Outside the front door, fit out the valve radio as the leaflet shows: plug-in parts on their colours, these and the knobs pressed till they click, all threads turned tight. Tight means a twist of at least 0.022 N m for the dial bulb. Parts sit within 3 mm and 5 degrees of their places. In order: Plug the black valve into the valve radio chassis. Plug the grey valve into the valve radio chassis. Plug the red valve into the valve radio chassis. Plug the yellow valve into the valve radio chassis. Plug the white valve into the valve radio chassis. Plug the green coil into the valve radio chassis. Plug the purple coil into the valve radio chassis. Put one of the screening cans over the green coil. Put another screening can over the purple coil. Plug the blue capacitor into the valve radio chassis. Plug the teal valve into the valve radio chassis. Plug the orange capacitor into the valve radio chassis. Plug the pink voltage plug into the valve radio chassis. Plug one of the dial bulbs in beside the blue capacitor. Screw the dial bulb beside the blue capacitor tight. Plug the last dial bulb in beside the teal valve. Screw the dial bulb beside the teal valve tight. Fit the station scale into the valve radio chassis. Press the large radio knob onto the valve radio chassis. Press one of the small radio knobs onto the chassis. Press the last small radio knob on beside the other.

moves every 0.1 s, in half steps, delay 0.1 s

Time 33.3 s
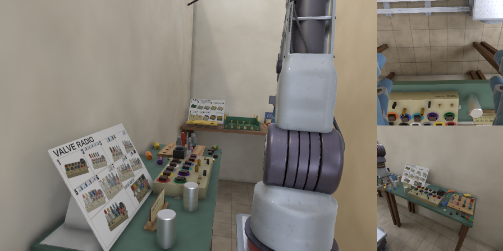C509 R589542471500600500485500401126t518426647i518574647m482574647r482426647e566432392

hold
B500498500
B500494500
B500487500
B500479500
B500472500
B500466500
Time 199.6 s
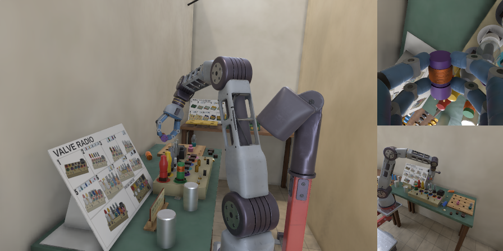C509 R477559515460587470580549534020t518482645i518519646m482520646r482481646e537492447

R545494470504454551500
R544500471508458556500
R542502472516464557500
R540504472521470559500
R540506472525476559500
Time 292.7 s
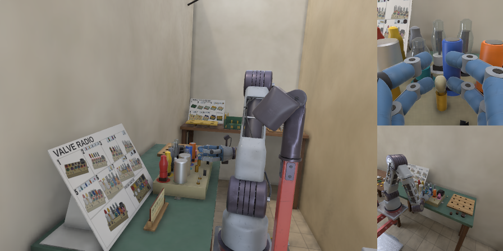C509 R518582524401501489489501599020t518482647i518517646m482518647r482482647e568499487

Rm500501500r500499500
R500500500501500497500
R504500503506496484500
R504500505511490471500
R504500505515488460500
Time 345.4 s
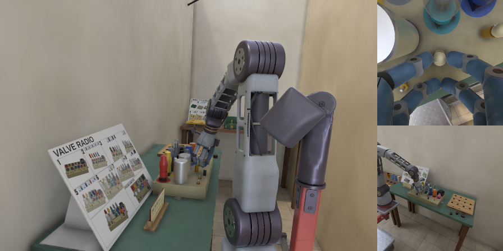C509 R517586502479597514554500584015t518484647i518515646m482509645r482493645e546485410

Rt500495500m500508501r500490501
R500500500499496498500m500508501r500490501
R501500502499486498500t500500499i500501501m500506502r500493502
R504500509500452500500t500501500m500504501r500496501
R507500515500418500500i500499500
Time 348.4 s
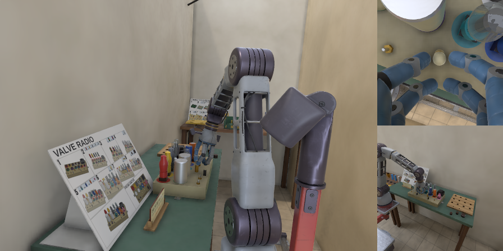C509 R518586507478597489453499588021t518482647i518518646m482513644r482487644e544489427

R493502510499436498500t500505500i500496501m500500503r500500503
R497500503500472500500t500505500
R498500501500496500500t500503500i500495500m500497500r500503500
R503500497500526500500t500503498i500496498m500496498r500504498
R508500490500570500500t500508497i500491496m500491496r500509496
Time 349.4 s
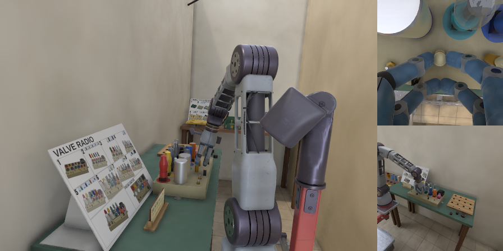C509 R518586503477597506525500597010t518487646i518513646m482506644r482494644e546486415

R495498489500566500500t500502499i500498499m500499499r500501499
R497498495500530500500t500499500i500501500m500501500r500499500
R500498500500506500500
R502500504500482500500t500499500i500501500m500501500r500499500
R504500509500444500500t500499500
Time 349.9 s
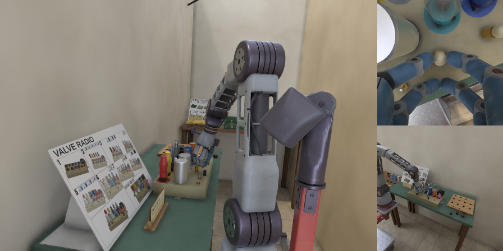C509 R517586502479597513549499587014t518485647i518515646m482508644r482493644e546485410

R505500515500410500500t500496500i500504500m500504500r500496500
R503500521500392500500t500496500i500505500m500508501r500492501
R499502522500384500500i500504500m500509502r500491502
R495502522500382500500i500501500m500508502r500492502
R491502519500388500500t501503500i500498500m500501502r500499502
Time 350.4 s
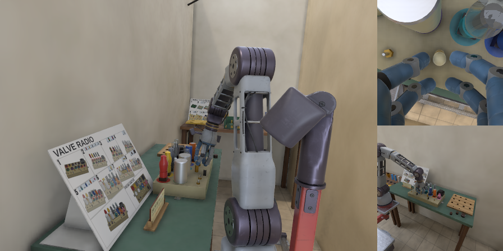C509 R518586506478597491461499592023t518481647i518520647m482516646r482484646e544488426

R492500512500420500500t501506500i500495500m500497501r500503501
R495500504500458500500
R498500501500488500500t500505500i500495500m500496500r500504500
R500500500500510500500t500502499i500498499m500498499r500502499
R506500493500552500500t500506497i500493497m500492497r500508497
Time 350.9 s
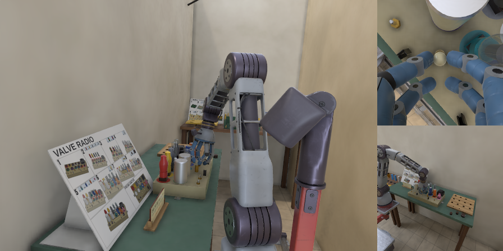C509 R517586508482597484431500573013t519486647i518515647m482513647r482487647e543490432

R508500485500594500500t500510495i500487494m500487494r500513494
R508500479500616500500t500512495i500486494m500486494r500514494
R503498479500620500500t500512495i500486494
R499498478500616500500
R495498480500610500500t500510496i500488496m500492497r500508497
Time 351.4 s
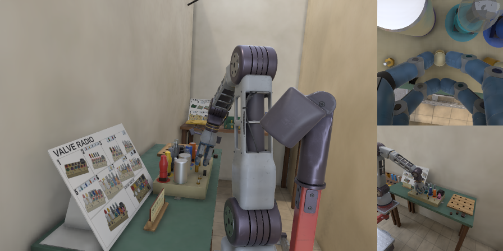C509 R518586504477597505518500598010t519487646i518514645m482506644r482494644e546486416

R496498486501580502500t500504499i500495499m500497499r500503499
R497498493501542502500t500499500i500500499m500501500r500499500
Ri500500499
R501500502500496500500t500499499i500501499
R503500507499460498500m500501500r500499500
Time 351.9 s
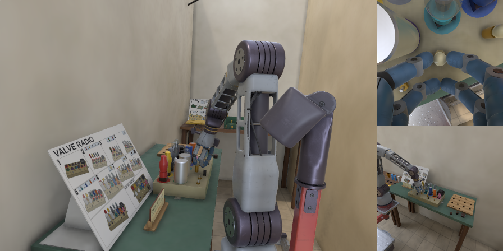C509 R517586502479597513552499586014t518485646i518515646m482507644r482493644e546485410

R506500513499422498500t500498500i500502500m500502500r500498500
R505500520500396500500t500496500i500504500m500504500r500496500
R501500522500386500500i500503500
R497502521500382500500t500498500m500507501r500493501
R491502519500382500500i500502501m500505502r500495502
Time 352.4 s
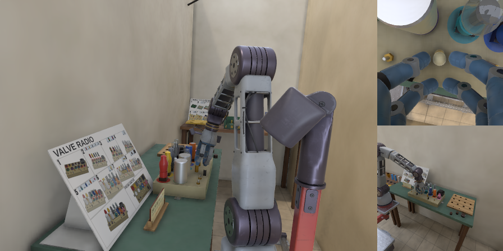C509 R518586506477597493469499595021t518481646i518519645m482512644r482488644e545488425

R492502515500406500500t500503500i500498501m500500502r500500502
R493500510500444500500t500504500m500499502r500501502
R497500503500478500500i500496501m500497501r500502501
R498500501500498500500t500504500i500496500
R502500499500506500500t500504500i500495500m500499500r500501500
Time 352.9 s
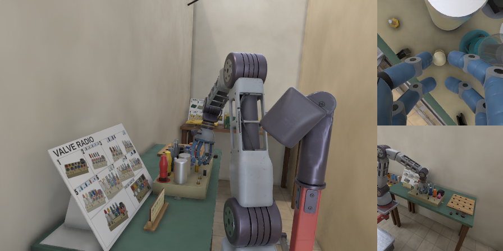C509 R517586508483597484430499571015t518485646i518516647m482512647r482487647e543490432

Rt500502499i500496498m500496498r500505498
R500500500t500505497i500491496m500490496r500510496
Rt500509495i500485493m500485493r500515493
Rt500510496m500487494r500513494
R503498497500530500500t500510496i500486494
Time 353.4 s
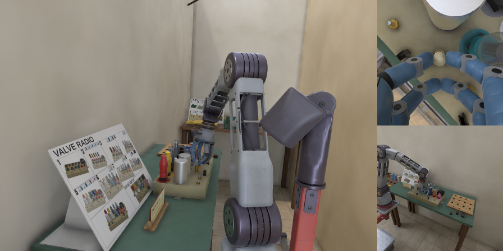C509 R517586508482597484431499573011t518486645i518513646m482506644r482494644e543490432

R508498488500574500500
R509498481500608500500
R505498478500618500500
R501498478500618500500
R497498479501612502500
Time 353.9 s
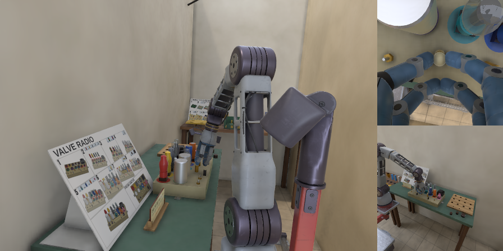C509 R518586504477597503510499599011t518486646i518513646m482506644r482494644e545486417

R494498483501592502500t500505498i500492497m500494498r500506498
R495498489501558502500t500501500i500499500m500499500r500501500
R498498496t500499500i500500499m500501500r500499500
R500500500500502500500t500499500i500500499
R503500505500476500500t500499499i500500499m500501499r500499499
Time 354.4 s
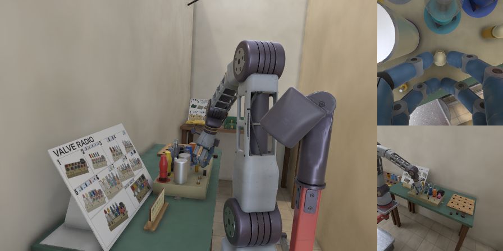C509 R517586502479597514552499585014t518485646i518515646m482507644r482493644e546485410

R505500511499438498500t500499500i500501500
R506500517499406498500t500496500i500503500m500503500r500497500
R503500521500388500500
R499500521500384500500m500506501r500494501
R494502520500382500500m500508502r500492502
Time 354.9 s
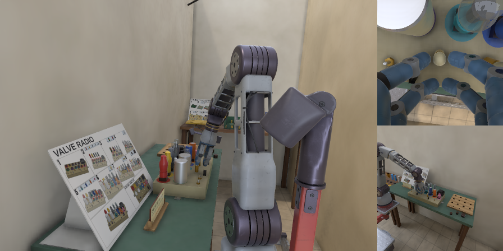C509 R518586506477597495477499597021t518481646i518518646m482511644r482489644e545487423

R491502518500392500500t500501501i500499501m500502503r500498503
R492502512498428501500t500503501i500497501m500499502r500501502
R495500504500466500500
R498500501500492500500t500505500i500495500
R501498497500516500500t500502499i500498499m500497499r500503499
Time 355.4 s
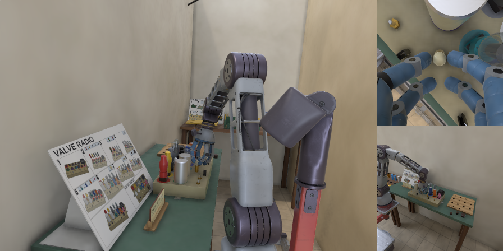C509 R517586508483597484430499571015t518484647i518515647m482512647r482488647e543490432

R507500492500562500500t500505498i500492497m500492497r500508497
R510498484500600500500t500509496i500487494m500486494r500514494
R508500479500616500500t500512495i500485494m500484493r500515493
R503500479500618500500i500485494m500488495
R499498478500614500500
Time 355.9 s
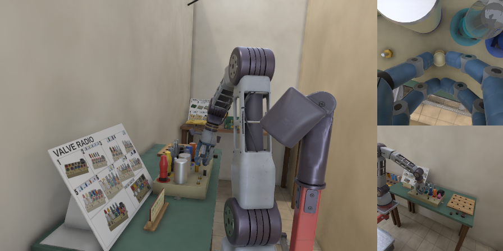C509 R518586504476597501502500600011t518486646i518513646m482505644r482494644e545487419

R495498480500606500500t500508497i500489496m500492496r500509496
R496498486501572502500t500503499i500496499m500497499r500503499
R497498493501536502500t500499500i500500499m500501500r500499500
R499500498500510500500i500500499
R501500502500490500500t500499500i500500499m500501500r500499500
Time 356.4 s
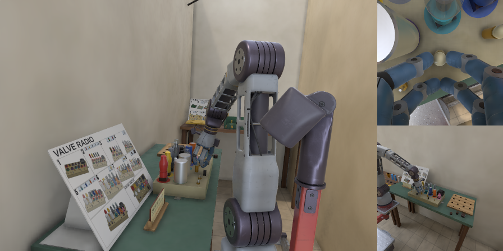C509 R517586502480597514553499585014t518485646i518515646m482507645r482493645e546485410

R504500509500452500500t500499500i500501500
R507500515500416500500t500497500i500502500m500503500r500497500
R503500521499394498500t500497500i500504500m500503500r500497500
R499500522499386498500i500503500m500505500r500495500
R495500522500382500500m500508501r500492501
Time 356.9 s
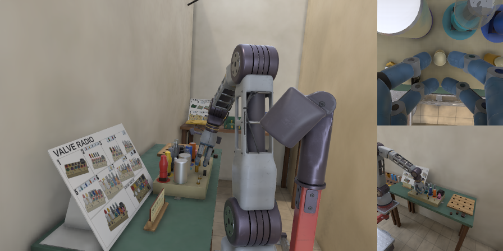C509 R518586505477597497485499599020t518482646i518518646m482510645r482489645e545487422

R491500519500384500500i500501501m500503502r500497502
R491502513500412500500t500504501i500497501m500500502r500501502
R494502507500450500500r500503501
Rt500504500i500495500m500498500
R500498500500504500500i500498499m500497499r500502499
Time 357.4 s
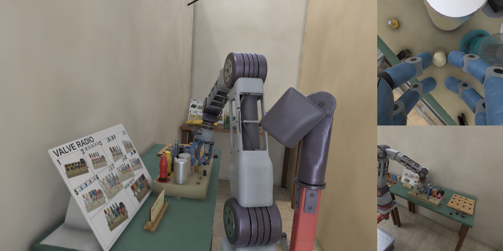C509 R517586508483597484429499571015t518485647i518516647m482513647r482488647e542490432

R506500493500544500500t500505498i500493497m500493497r500507497
R509500487500588500500t500509496i500488495m500487495r500512495
R509498481500614500500t500512495i500485494m500485493r500515494
R505498478500618500500
R501498478501616502500i500485494m500489495r500511495
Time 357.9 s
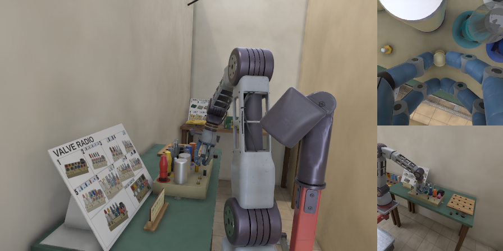C509 R518586505477597499493500600011t518487646i518513646m482506644r482494644e545487420

R497498479501612502500i500486494
R495498485501586502500t500505498i500493497m500495498r500505498
R496498491500550500500t500499500i500499500m500500499r500499500
Ri500501500m500501500
R500500500500500500500t500499500r500499500
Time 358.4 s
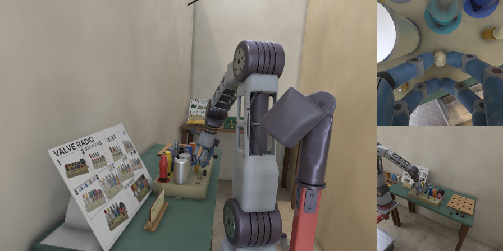C509 R517586502480597514553499585014t518485646i518515646m482507644r482493644e546485410

R503500505500468500500t500499500m500501500r500499500
R506500513500428500500t500498500i500501500m500501500r500499500
R507500519500400500500t500496500i500504499m500505500r500495500
R501500522500388500500i500505500m500509501r500491501
R497502521499384498500m500510501r500491501
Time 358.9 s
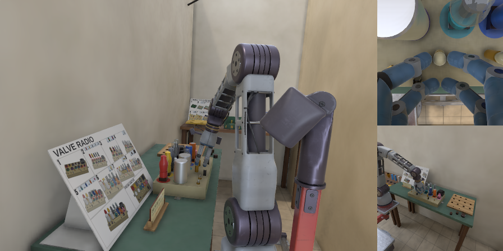C509 R518586505476597499493499600021t518482646i518518646m482511645r482488645e545487420

R492502521499382498500i500501501m500507502r500493502
R491500518500398500500t501503500i500498500m500498501r500502501
R493500510498436501500t501505500i500496500m500497501r500503501
R497500503500472500500i500496500m500496500r500504500
R500500500500496500500t500504500i500496500m500497500r500503500
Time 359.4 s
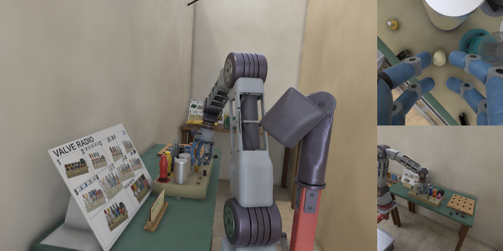C509 R517586508483597483430500571016t519485647i518517646m482514646r482486646e543490432

R503500497500520500500t499500500i500496500
R507500490500556500500t500501500i500499500m500499500
R508500488500582500500t500505498i500494498m500494498r500506498
R506500484500592500500t500510496i500488495m500488495r500512495
R503500483500594500500t500512495i500485493m500485493r500515493
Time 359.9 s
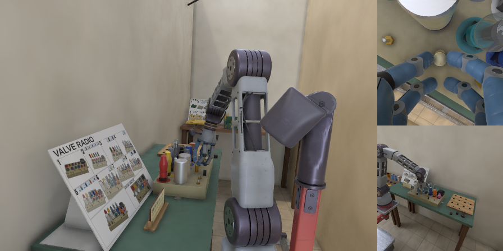C509 R518586506477597493472500596012t518486646i518514646m482508645r482492645e545488425

R503498483500594500500i500486494m500490495r500510495
R499498483501594502500t500510496i500487495m500493497r500507497
R497500484501594502500t501506498i500493497m500498499r500502499
R494498487500576500500t501505498i500494498m500499500r500501500
R497500493500542500500m500499500
